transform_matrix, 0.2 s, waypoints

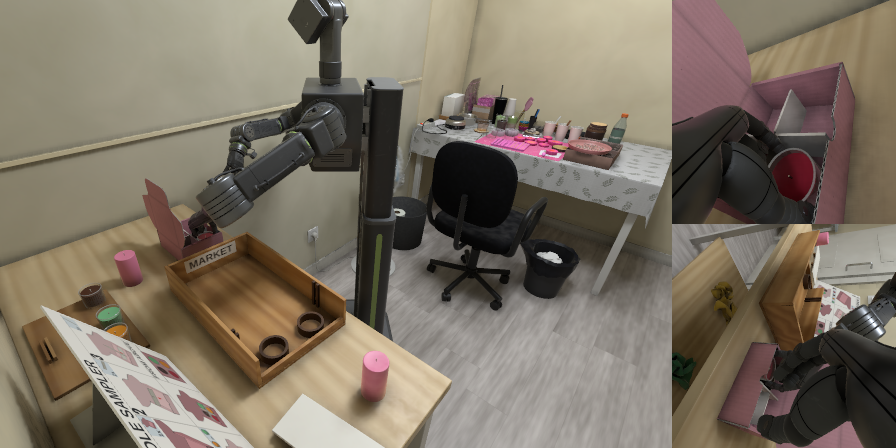R 416 -72 146, 57 31 -76, -47 88 0, 34, tips 13 16 104, 20 62 105, 6 63 105, -8 34 55, -18 33 50. L 459 112 49, -1 -14 -99, -100 4 0, 34, tips 12 -7 105, 12 -68 105, 5 -38 53, -9 -35 48, -18 -34 43. Base. Camera 69 1118 682, -3 -86 -51, -100 3 1
right matrix: -0.672 -0.474 0.569 0.416 -0.361 0.881 0.307 -0.072 -0.646 0.001 -0.763 0.146; gripper: 0.034; thumb: 0.013 0.016 0.104; index: 0.020 0.062 0.105; middle: 0.006 0.063 0.105; ring: -0.008 0.034 0.055; little: -0.018 0.033 0.050
left matrix: -0.044 -0.999 -0.006 0.459 -0.989 0.045 -0.138 0.112 0.138 0.000 -0.990 0.049; gripper: 0.034; thumb: 0.012 -0.007 0.105; index: 0.012 -0.068 0.105; middle: 0.005 -0.038 0.053; ring: -0.009 -0.035 0.048; little: -0.018 -0.034 0.043
base: 0.000 0.000 0.000

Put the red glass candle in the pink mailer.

right matrix: -0.672 -0.474 0.569 0.416 -0.362 0.881 0.306 -0.072 -0.646 0.000 -0.763 0.146; index: 0.020 0.063 0.105; little: -0.018 0.033 0.049
left matrix: -0.044 -0.999 -0.006 0.459 -0.989 0.044 -0.138 0.112 0.138 0.000 -0.990 0.061; gripper: 0.035; thumb: 0.013 -0.006 0.105; index: 0.013 -0.069 0.105; middle: 0.005 -0.037 0.053
